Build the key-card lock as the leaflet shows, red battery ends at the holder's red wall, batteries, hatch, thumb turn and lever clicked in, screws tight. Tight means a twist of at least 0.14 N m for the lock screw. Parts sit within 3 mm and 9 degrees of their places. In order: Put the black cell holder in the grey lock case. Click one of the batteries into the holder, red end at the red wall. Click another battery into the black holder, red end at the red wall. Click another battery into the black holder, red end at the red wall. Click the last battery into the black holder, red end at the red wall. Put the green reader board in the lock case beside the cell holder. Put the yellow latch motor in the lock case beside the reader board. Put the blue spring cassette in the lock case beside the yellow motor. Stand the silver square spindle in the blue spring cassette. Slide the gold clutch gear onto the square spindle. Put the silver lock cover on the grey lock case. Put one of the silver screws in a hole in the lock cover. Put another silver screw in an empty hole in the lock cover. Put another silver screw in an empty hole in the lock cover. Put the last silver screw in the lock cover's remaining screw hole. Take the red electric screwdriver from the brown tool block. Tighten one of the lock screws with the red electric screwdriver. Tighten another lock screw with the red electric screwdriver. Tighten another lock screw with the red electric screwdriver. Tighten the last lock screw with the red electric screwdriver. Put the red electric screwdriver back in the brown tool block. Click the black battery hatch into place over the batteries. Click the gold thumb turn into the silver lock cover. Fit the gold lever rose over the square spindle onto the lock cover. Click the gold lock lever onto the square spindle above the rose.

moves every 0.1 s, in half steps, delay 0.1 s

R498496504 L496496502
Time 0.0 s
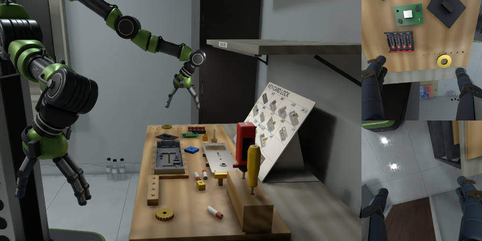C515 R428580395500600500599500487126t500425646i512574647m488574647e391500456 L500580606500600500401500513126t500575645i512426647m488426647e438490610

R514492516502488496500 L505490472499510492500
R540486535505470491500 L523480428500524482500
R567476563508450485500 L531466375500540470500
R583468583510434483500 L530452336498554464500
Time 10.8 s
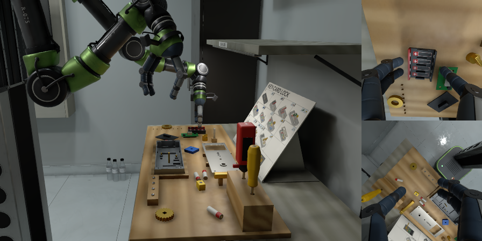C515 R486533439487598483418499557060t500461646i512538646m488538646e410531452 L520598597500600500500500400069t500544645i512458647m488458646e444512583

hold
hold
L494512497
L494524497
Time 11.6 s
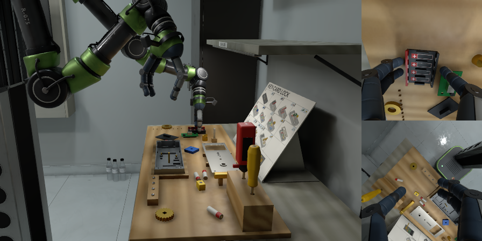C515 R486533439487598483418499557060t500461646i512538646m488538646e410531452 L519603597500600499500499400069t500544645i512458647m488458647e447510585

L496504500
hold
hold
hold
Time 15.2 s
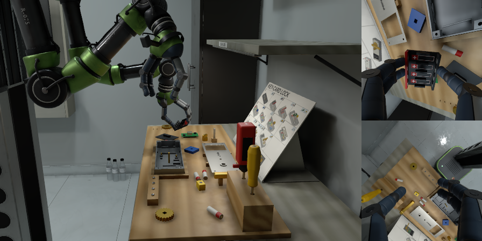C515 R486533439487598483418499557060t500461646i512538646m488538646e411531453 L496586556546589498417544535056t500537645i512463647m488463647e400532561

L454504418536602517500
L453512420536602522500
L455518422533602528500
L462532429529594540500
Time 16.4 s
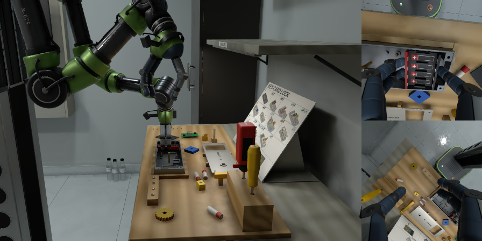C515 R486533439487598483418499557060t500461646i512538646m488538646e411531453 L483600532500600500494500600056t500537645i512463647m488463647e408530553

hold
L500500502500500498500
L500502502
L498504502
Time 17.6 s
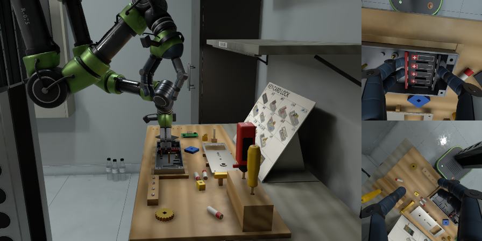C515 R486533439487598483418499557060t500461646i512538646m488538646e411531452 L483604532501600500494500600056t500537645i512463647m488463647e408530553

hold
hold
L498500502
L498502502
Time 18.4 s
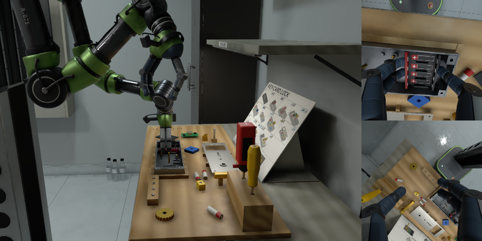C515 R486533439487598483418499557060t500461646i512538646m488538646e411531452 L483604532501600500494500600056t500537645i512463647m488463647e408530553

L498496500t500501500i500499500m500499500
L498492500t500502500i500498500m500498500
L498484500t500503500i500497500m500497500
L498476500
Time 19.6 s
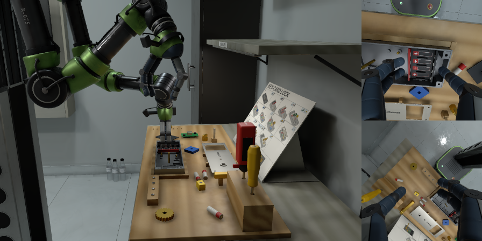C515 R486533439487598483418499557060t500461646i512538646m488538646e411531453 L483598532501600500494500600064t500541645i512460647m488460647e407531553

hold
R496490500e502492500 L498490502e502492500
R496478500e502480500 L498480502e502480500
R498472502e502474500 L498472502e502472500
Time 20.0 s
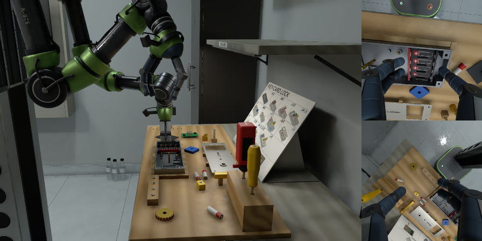C515 R485532439487598483418499557060t500461646i512538646m488538646e411531452 L483597532501600500494500600064t500541645i512460647m488460647e407530553

R498478502e500478500 L498480500e502478498
L498490500
hold
hold
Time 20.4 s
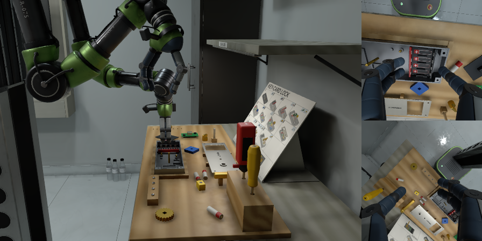C515 R485529439487598483418499557060t500461646i512538646m488538646e411527452 L483594532501600500494500600064t500541645i512460647m488460647e407527553

L499494510494476487500t500494500i500506500m500506500
L498492520485450472500t500488500i500512500m500512500
L498494532478420465500t500488500i500512500m500512500
L499498538474404469500t500488500i500512500m500512500
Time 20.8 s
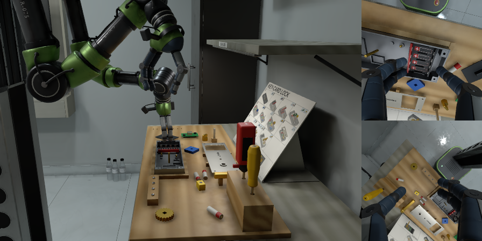C515 R486529439487598483418499557060t500461646i512538646m488538646e411528452 L484593534511599496477506597050t500534646i512467647m488467647e405527555

L501502540470392478500t500498500i500502500m500502500
L503506543467388486500t500493499i500506499m500506499
L505506543467386492500t500495500i500505500m500505500
L505506543466388498500t500493499i500505499m500506499
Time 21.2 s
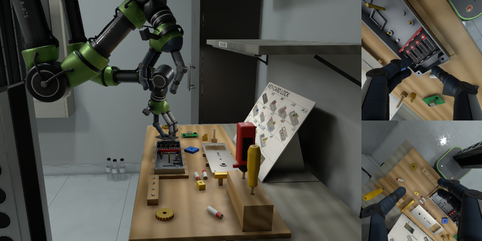C515 R485529439487598483418499557060t500461646i512538646m488538646e411527452 L484594541529595492422529555032t500524645i512475646m488475646e399528559

L505506541465388504500t500498500i500502500m500502500
L503506543465388508500t500496499i500503499m500503499
L505508543468386516500t500491497i500507498m500507498
L505508541471388523500t500498500i500501500m500501500
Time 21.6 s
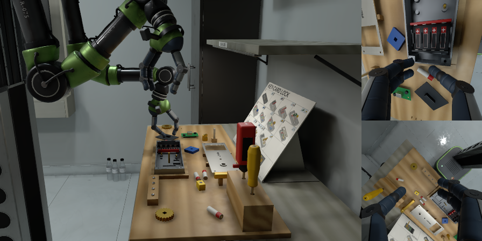C515 R485529439487598483418499557060t500461646i512538646m488538646e411528452 L485595549531595493405530488022t500519644i512480646m488480646e399528561

L508510537478394536500t500503501m500499501
L508512533484404546500
L509514525492422551500
L506516517498442548500
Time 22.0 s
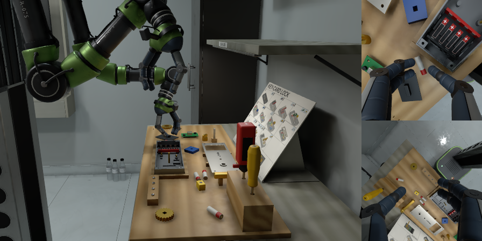C515 R485529439487598483418499557060t500461646i512538646m488538646e411528452 L487597554514599495422508438025t500521645i512479646m488479646e405527562

L503512510500466532500
hold
L496500502
hold
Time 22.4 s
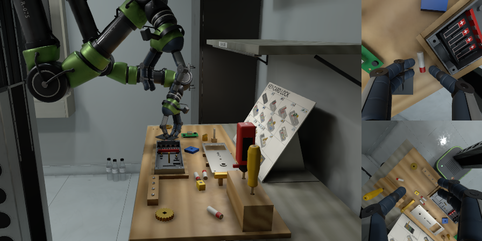C515 R486529439487598483418499557060t500461646i512538646m488538646e411528452 L487599556497600496436495423026t500522645i512479646m488479647e416525564

L496498500500500500500
L498500500
L500512500
L500524498
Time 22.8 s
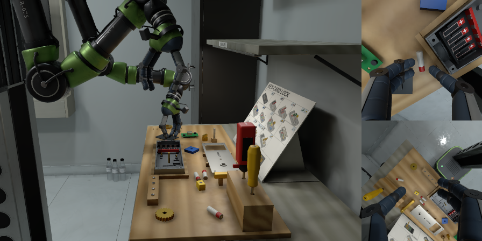C515 R485529439487598483418499557060t500461646i512538646m488538646e411528452 L487599556497600496436495423026t500522645i512479646m488479647e416525564

L498532498
L496530500
L496522500
L498514500
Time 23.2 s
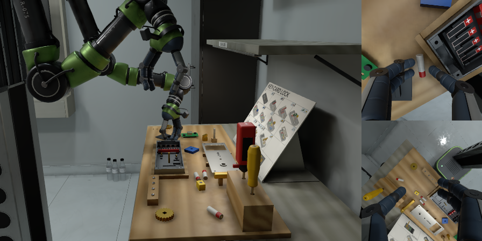C515 R486529439487598483418499557060t500461646i512538646m488538646e411528452 L487605556496600496436494423026t500522645i512479646m488479647e417525564

hold
hold
Lt500501501
hold
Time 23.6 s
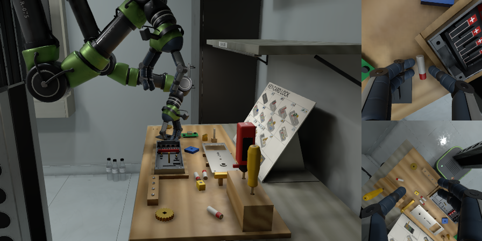C515 R485529439487598483418499557060t500461646i512538646m488538646e411528453 L487606556497600496436495423025t500521645i512479646m488479647e418524564

Lt500502501
Lt500497500i500503500m500504500
Lt500495500i500504501m500505500
hold
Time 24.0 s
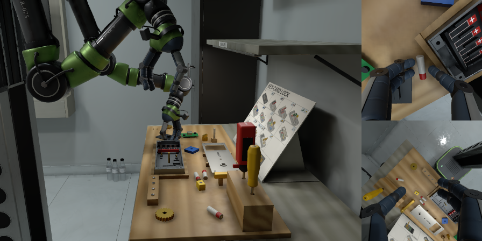C515 R486529439487598483418499557060t500461646i512538646m488538646e411528453 L487606556497600496436495423023t500520646i512480646m488480647e418525564

Lt500495500i500504500m500505500
Lt500495500i500506500m500505500
Lt500495500m500505500
Lt500499500i500501500m500505500
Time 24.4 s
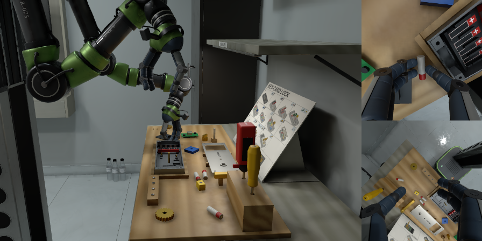C515 R486529439487598483418499557060t500461646i512538646m488538646e411528452 L487606556497600496436495423012t500515646i512484647m488486647e418525564

Lt500501500m500505500
Lt500496499i500504499m500502499
Lt500491497i500507498m500504498
Lt500487495i500510497m500506497
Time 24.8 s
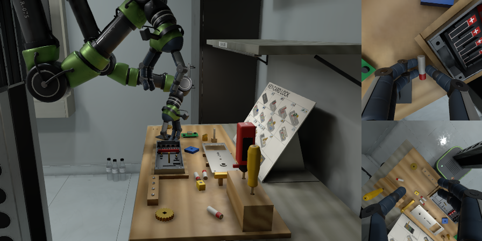C515 R486529439487598483418499557060t500461646i512538646m488538646e411528452 L487606556497600496436495423011t500514646i512485647m488488647e418525564

Lm500507497
Li500510496m500508496
hold
hold
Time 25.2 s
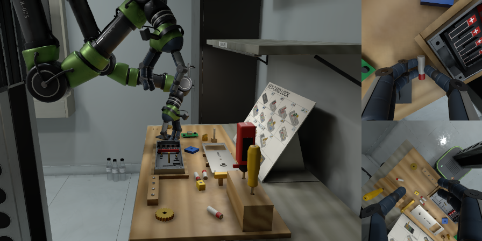C515 R485529439487598483418499557060t500461646i512538646m488538646e411528452 L487606556497600496436495423009t500512645i512485647m488488646e418525564

L496482498500520484500m500508497
L493466495500542466500
L487460490504568450500
L486466486507584446500
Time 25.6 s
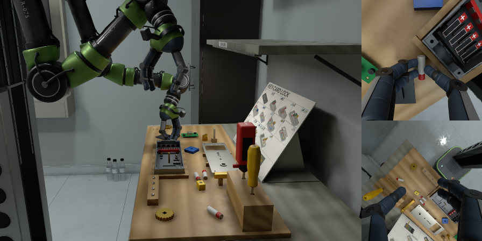C515 R486529439487598483418499557060t500461646i512538646m488538646e411528452 L487603555508600495426503433009t500512645i512486647m488488646e413526563

L486474482514598455500
L490478481520606466500
L492482479526610481500
L493486477529612491500
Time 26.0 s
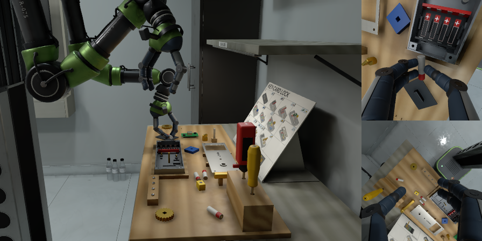C515 R485529439487598483418499557060t500461646i512538646m488538646e411528452 L485598552530595492405529486009t500512645i512486647m488488646e400528561

L493488475531614498500
L493488475528614499500
L491488477525614507500
L491490477524612515500
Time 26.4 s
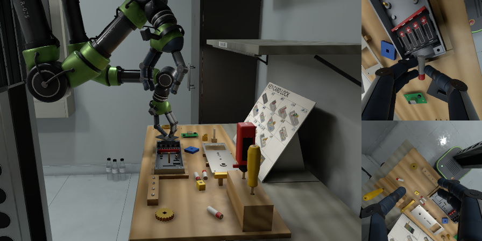C515 R486529439487598483418499557060t500461646i512538646m488538646e411527453 L485596548526596490420527553009t500512645i512486647m488488646e400528560

L493490477521612523500
L495494475516612530500
L497494475510610535500
L495494475506610537500
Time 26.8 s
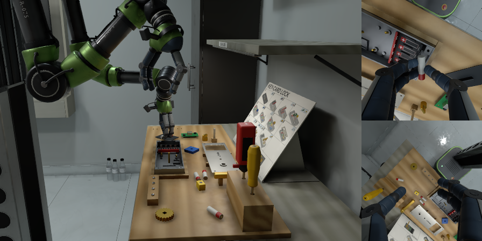C515 R485529439487598483418499557060t500461646i512538646m488538646e411528453 L483595544505599491469510594009t500512645i512486647m488488646e403528558

L495494477498610534500
L493494477490612529500
L493494477483614522500
L491494477476614517500
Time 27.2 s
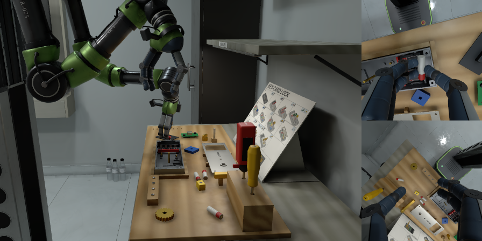C515 R486529439487598483418499557060t500461646i512538646m488538646e411528452 L482594540479598495532512594009t500512645i512486647m488488646e407527556

L491496477470614512500
L491496479467612508500
L491496479465608504500
L492496479465600504500
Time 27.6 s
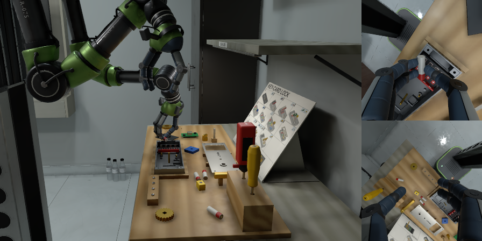C515 R485529439487598483418499557060t500461646i512538646m488538646e411528452 L481594535468595496582529550009t500512645i512486647m488488646e403528557

L492498483469586502500
L496498485476570501500
L495498491484544500500
hold
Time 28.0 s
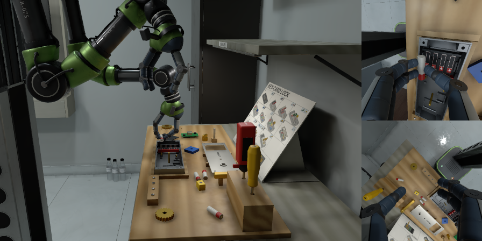C515 R486529439487598483418499557060t500461646i512538646m488538646e411528452 L480593532465594497594535496009t500512645i512486647m488488646e400528559

hold
hold
hold
R498504500 L498504500
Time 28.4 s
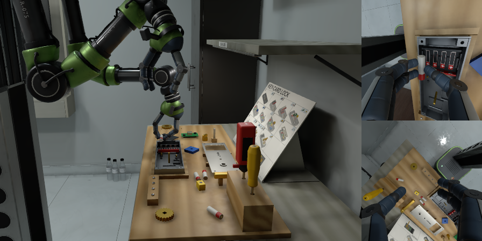C515 R486529439487598483418499557060t500461646i512538646m488538646e411528452 L480593532465594496593535494009t500512645i512486647m488488646e400528559

R498516500e502516500 L498516500e504516498
R498530500e502532500 L498530500e504532498
R498536502e504542500 L498536502e502542500
R498528502e504532500 L498528502e502532500
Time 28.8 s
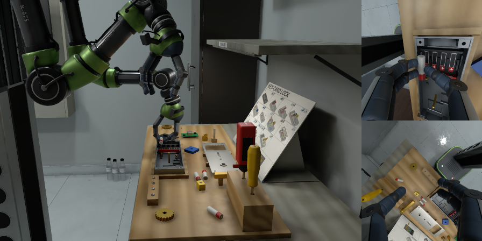C515 R485533439487598483418499557060t500461646i512538646m488538646e410530452 L480597532465593496593535494009t500512645i512486647m488488646e400530559

hold
hold
hold
hold
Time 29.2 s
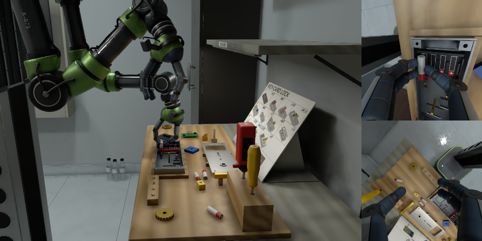C515 R486535439487598483418499557060t500461646i512538646m488538646e411534453 L480599532465593496593535494009t500512645i512486647m488488646e400534559

L498500500
L500502500498500502500
L500506500
L500510500
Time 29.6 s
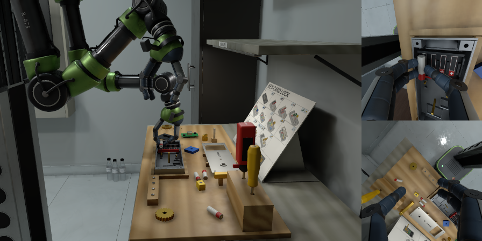C515 R485535439487598483418499557060t500461646i512538646m488538646e411534453 L480600532464593496593535494009t500512645i512486647m488488646e400534559

hold
L498504502
hold
hold
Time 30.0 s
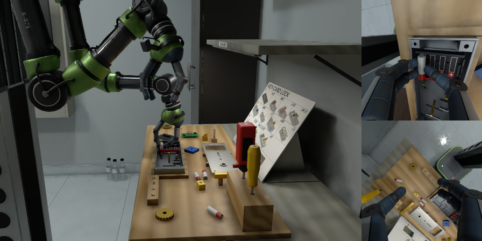C515 R486535439487598483418499557060t500461646i512538646m488538646e411534453 L480601532464593495593536494009t500512645i512486647m488488646e400534559

Lt500494498i500505499m500505499
Lt500499500i500501500m500501500
Lt500501500i500499500m500499500
Lt500503500i500497500m500498500
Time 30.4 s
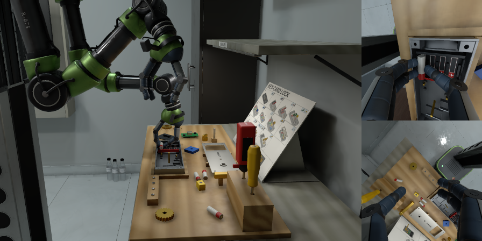C515 R486535439487598483418499557060t500461646i512538646m488538646e411534453 L480601532464593495593536494010t500513646i512485647m488487647e400534559

Lt500503499m500497499
Li500497500
hold
Lm500499500
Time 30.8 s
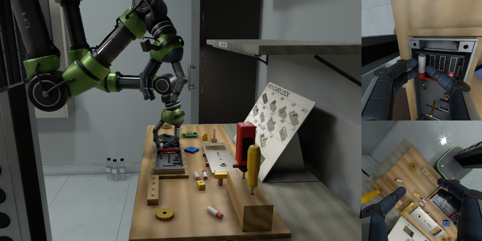C515 R486535439487598483418499557060t500461646i512538646m488538646e411534453 L480601532464593495593536494015t500516645i512483647m488485646e400534559

L498494500500496498500i500498500
L498484502502488496500i500498500
L500478502505472493500t500501501i500499500
L501480506510448487500i500502500
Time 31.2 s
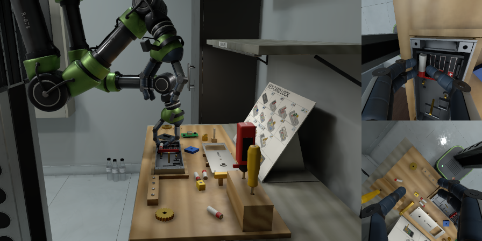C515 R486535439487598483418499557060t500461646i512538646m488538646e411534453 L480600532465594495594535498017t500517645i512481647m488484646e400534559

L503488506512432483500m500499501
L503494506514426482500
L503500506512440483500
L502500502507464489500
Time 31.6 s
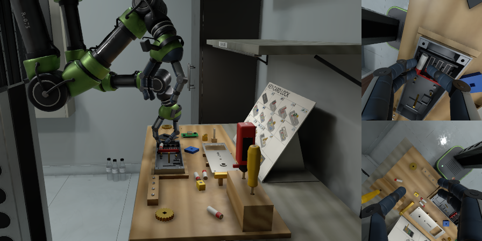C515 R485535439487598483418499557060t500461646i512538646m488538646e411534453 L481598533479597490589523539017t500518646i512483647m488483647e395535560

L502500502
hold
hold
hold
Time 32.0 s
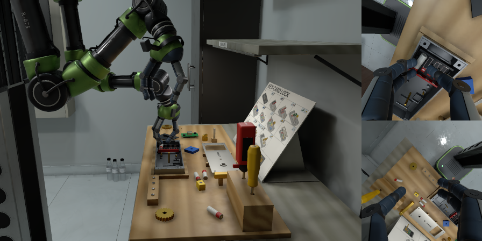C515 R486535439487598483418499557060t500461646i512538646m488538646e411534453 L481598534482598490587521545017t500518646i512483647m488483647e395535560

L496508500t500498500i500501500m500501500
L496516500t500495498i500503499m500504499
L494524501t500496500i500504500m500504500
L492524501t500497499i500503499m500503499
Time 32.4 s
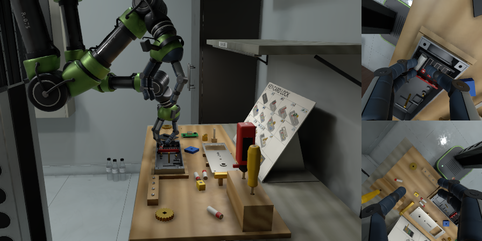C515 R486535439487598483418499557060t500461646i512538646m488538646e411534453 L481600533481598490587521545013t500515645i512485646m488484647e395535560

L490524501t500494498i500505498m500506498
L488526503t500490496i500508497m500510497
L490526503
L491526505
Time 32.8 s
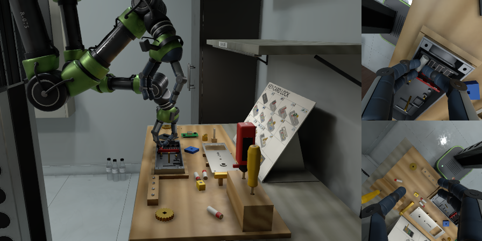C515 R485535439487598483418499557060t500461646i512538646m488538646e411534452 L480601533482598489587521545002t500508643i512490645m488487644e395534560

L493526505t500499500i500502500m500505501
Lt500502501i500499501m500502502
Lm500502502
hold
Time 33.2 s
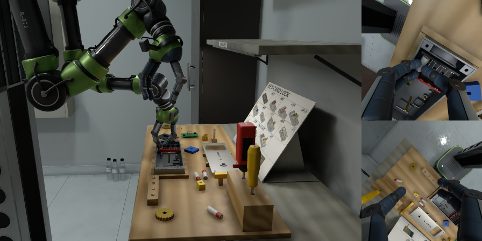C515 R485535439487598483418499557060t500461646i512538646m488538646e411534452 L480602533482598489587521545002t500508643i512491645m488488643e394534560

hold
R516526518500510496500 L495488505504498500500t500502500i500498500m500501503
R530556536503520494500 L499454512t500507501i500493501m500496503
R544588556503530490500 L504430547506496497500t500513501i500488501m500490503
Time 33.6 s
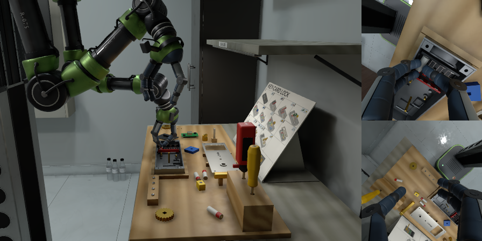C515 R486537440488598484420500559060t500461646i512538646m488538646e411534453 L480601533481598489586522546003t500510644i512491645m488488644e394535560

R549602564505536489500 L509422588507494493500t500514502i500487502m500489502
R552612571506540487500 L507434624507490491500i500491501
R554614571508542487500 L507442640507490491500
R556616573508542487500 L511450644507488491500m500498500
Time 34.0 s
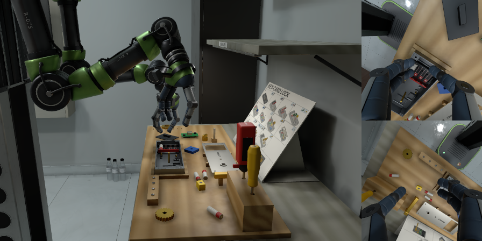C515 R496555451491599489434502575060t500461646i512538646m488538646e411534454 L482589548486599492585517550029t500524646i512478647m488478647e390535562

R558618572508542487500 L515454645509490489500
R558618572509542489500 L515456645509490489500
R556618569509542489500 L515456645509490489500
R552612567509540491500 L513456641507490489500
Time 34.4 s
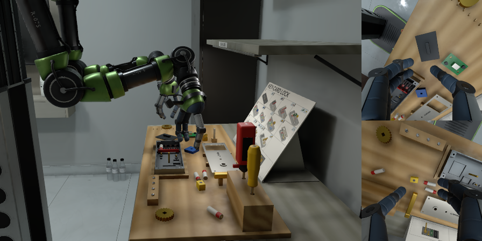C515 R506576464495600495455502589060t500461646i512538646m488538646e417532457 L484581574492600495583509556031t500525646i512477647m488477647e388535561

R547608562509536491500 L512458632507490489500
R540596551509530493500 L508462616507490491500
R530580538507524495500 L506468595507492493500
R517550522504516497500 L505480559
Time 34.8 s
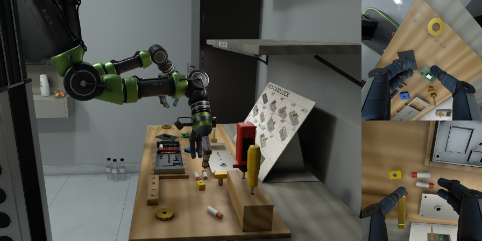C515 R514595475499600501475499597060t500461646i512538646m488538646e428529462 L486574596498600498579502561031t500525646i512477647m488477647e391535562

R505524509 L501490528
hold
R496500498
hold
